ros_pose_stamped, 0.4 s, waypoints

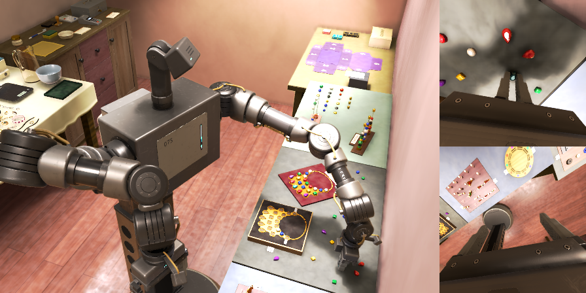R 446 -382 404, 0 0 -100, 0 -100 0, 110. L 623 251 17, -7 -5 -100, 51 -86 0, 13. Camera 898 -715 1206, -52 61 -60, 75 66 0
right_pose: {position: {x: 0.4464, y: -0.3821, z: 0.4036}, orientation: {x: -1.000, y: 0.000, z: 0.000, w: 0.000}}
right_gripper: {position: 0.1100}
left_pose: {position: {x: 0.6233, y: 0.2515, z: 0.0171}, orientation: {x: 0.964, y: 0.263, z: -0.042, w: 0.013}}
left_gripper: {position: 0.0134}

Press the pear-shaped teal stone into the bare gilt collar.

right_pose: {position: {x: 0.4464, y: -0.3821, z: 0.4036}, orientation: {x: -1.000, y: 0.001, z: 0.000, w: 0.000}}
left_pose: {position: {x: 0.5869, y: 0.2513, z: 0.0457}, orientation: {x: 0.964, y: 0.263, z: -0.042, w: 0.013}}
left_gripper: {position: 0.0004}
